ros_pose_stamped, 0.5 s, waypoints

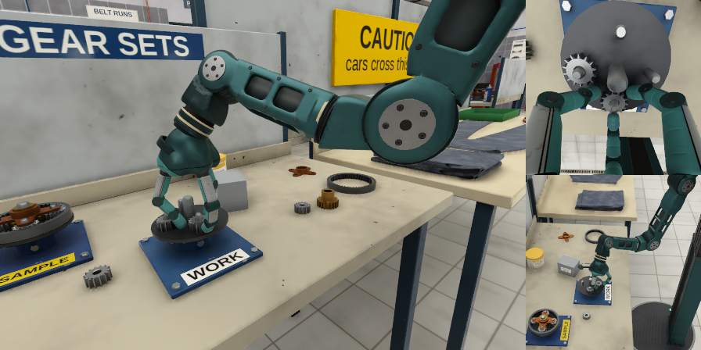R 417 268 79, 0 -1 -100, -30 -95 1, 41, tips 0 -29 151, 25 15 151, -25 15 151. Base. Camera -25 362 295, 85 -43 -31, -47 -88 -5
pose: {position: {x: 0.4175, y: 0.2676, z: 0.0788}, orientation: {x: 0.989, y: -0.151, z: 0.002, w: 0.005}}
gripper: {position: 0.0415}
thumb: {thumb_x: 0.0000, thumb_y: -0.0288, thumb_z: 0.1511}
index: {index_x: 0.0252, index_y: 0.0145, index_z: 0.1515}
middle: {middle_x: -0.0253, middle_y: 0.0146, middle_z: 0.1513}
base: {forward: 0.0000, left: 0.0000, turn_left: 0.000}

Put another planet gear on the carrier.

pose: {position: {x: 0.4169, y: 0.2655, z: 0.1016}, orientation: {x: 0.989, y: -0.151, z: 0.002, w: 0.005}}
gripper: {position: 0.0497}
thumb: {thumb_x: 0.0000, thumb_y: -0.0338, thumb_z: 0.1521}
index: {index_x: 0.0293, index_y: 0.0168, index_z: 0.1524}
middle: {middle_x: -0.0294, middle_y: 0.0168, middle_z: 0.1522}
